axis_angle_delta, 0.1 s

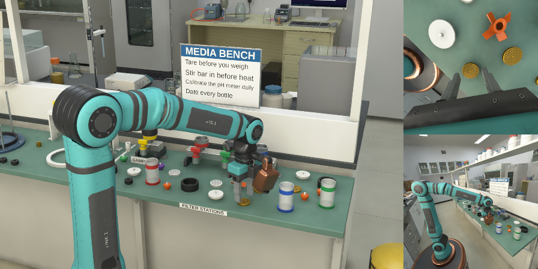R 528 -236 31, 0 0 -100, 90 -43 0, 50. Camera -781 -561 796, 87 31 -38, 33 -94 -1

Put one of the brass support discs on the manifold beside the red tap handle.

position: 0.0 0.0 -1.0; rotation: -0.79 -0.61 0.03 0.1
